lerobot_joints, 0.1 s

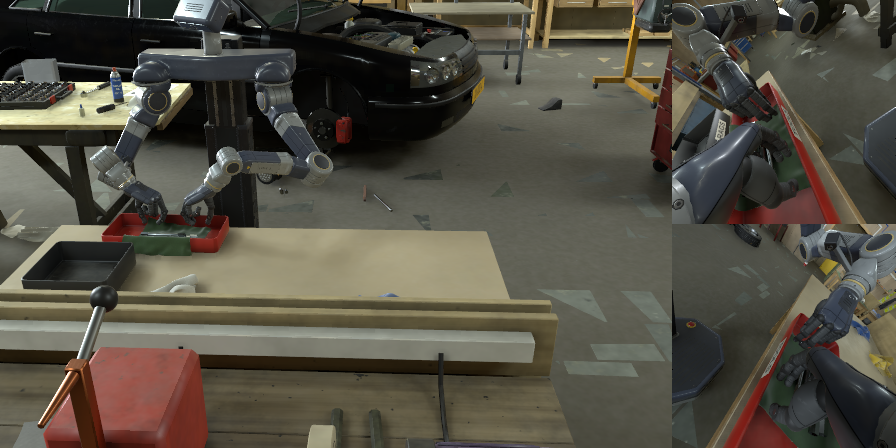R joints 57 35 -62 101 70 -101 -62, 394 -158 864, 0 0 -100, 0 100 0, 32, tips 15 23 125, 24 71 126, 6 70 125, -9 40 66, -21 39 59. L joints 35 52 -79 98 73 -73 -35, 399 -1 864, 0 0 -100, 0 100 0, 32, tips 15 -23 124, 24 -70 125, 6 -70 125, -10 -40 66, -21 -39 59. Torso joints 559. Base. Camera 2276 541 1744, -90 -5 -43, -5 100 -1
{"right_j1.pos": 56.7, "right_j2.pos": 35.2, "right_j3.pos": -62.0, "right_j4.pos": 101.4, "right_j5.pos": 70.3, "right_j6.pos": -100.5, "right_j7.pos": -62.0, "right_grip.pos": 33, "right_thumb_x.pos": 14.9, "right_thumb_y.pos": 23.1, "right_thumb_z.pos": 124.8, "right_index_x.pos": 23.8, "right_index_y.pos": 70.6, "right_index_z.pos": 125.6, "right_middle_x.pos": 5.9, "right_middle_y.pos": 69.9, "right_middle_z.pos": 125.1, "right_ring_x.pos": -9.5, "right_ring_y.pos": 40.0, "right_ring_z.pos": 65.8, "right_little_x.pos": -21.3, "right_little_y.pos": 39.5, "right_little_z.pos": 59.2, "left_j1.pos": 34.8, "left_j2.pos": 51.8, "left_j3.pos": -79.5, "left_j4.pos": 98.4, "left_j5.pos": 73.4, "left_j6.pos": -72.7, "left_j7.pos": -35.4, "left_grip.pos": 33, "left_thumb_x.pos": 15.0, "left_thumb_y.pos": -23.2, "left_thumb_z.pos": 124.1, "left_index_x.pos": 23.9, "left_index_y.pos": -70.0, "left_index_z.pos": 125.4, "left_middle_x.pos": 6.3, "left_middle_y.pos": -70.2, "left_middle_z.pos": 124.9, "left_ring_x.pos": -9.9, "left_ring_y.pos": -40.2, "left_ring_z.pos": 65.8, "left_little_x.pos": -21.0, "left_little_y.pos": -39.3, "left_little_z.pos": 59.3, "t1.pos": 559.2, "forward.pos": 0.0, "left.pos": 0.0, "turn_left.pos": 0.0}

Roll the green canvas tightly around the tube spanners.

{"right_j1.pos": 57.1, "right_j2.pos": 34.0, "right_j3.pos": -62.8, "right_j4.pos": 100.7, "right_j5.pos": 69.0, "right_j6.pos": -99.7, "right_j7.pos": -63.2, "right_grip.pos": 33, "right_thumb_x.pos": 15.0, "right_thumb_y.pos": 23.1, "right_thumb_z.pos": 124.8, "right_index_x.pos": 23.8, "right_index_y.pos": 70.8, "right_index_z.pos": 125.6, "right_middle_x.pos": 6.0, "right_middle_y.pos": 70.1, "right_middle_z.pos": 125.1, "right_ring_x.pos": -9.5, "right_ring_y.pos": 40.1, "right_ring_z.pos": 65.5, "right_little_x.pos": -20.9, "right_little_y.pos": 39.6, "right_little_z.pos": 59.0, "left_j1.pos": 35.0, "left_j2.pos": 50.7, "left_j3.pos": -80.3, "left_j4.pos": 97.7, "left_j5.pos": 72.4, "left_j6.pos": -71.9, "left_j7.pos": -36.1, "left_grip.pos": 34, "left_thumb_x.pos": 15.2, "left_thumb_y.pos": -23.7, "left_thumb_z.pos": 124.1, "left_index_x.pos": 23.8, "left_index_y.pos": -70.1, "left_index_z.pos": 125.4, "left_middle_x.pos": 6.3, "left_middle_y.pos": -70.3, "left_middle_z.pos": 124.9, "left_ring_x.pos": -9.9, "left_ring_y.pos": -40.2, "left_ring_z.pos": 65.9, "left_little_x.pos": -21.3, "left_little_y.pos": -39.5, "left_little_z.pos": 58.5, "t1.pos": 559.2, "forward.pos": 0.0, "left.pos": 0.0, "turn_left.pos": 0.0}
